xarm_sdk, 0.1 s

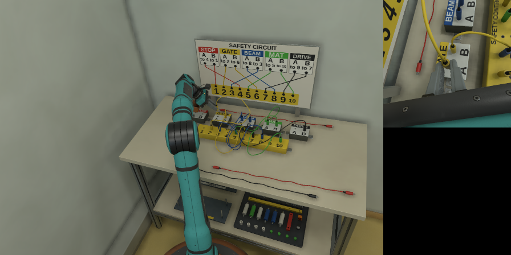R 793 182 109, 22 -61 -76, -94 -34 0, 13. Base. Camera -440 -353 1150, 66 38 -66, 39 -91 -14
arm.set_servo_cartesian([792.6, 182.2, 108.6, 179.8, -40.3, -70.1])
arm.set_gripper_position(97)
base.move(0.0, 0.0, 0.0)

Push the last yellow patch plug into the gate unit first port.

arm.set_servo_cartesian([791.9, 182.3, 102.4, 179.9, -40.2, -70.0])
arm.set_gripper_position(0)
base.move(0.1, 0.1, 0.0)
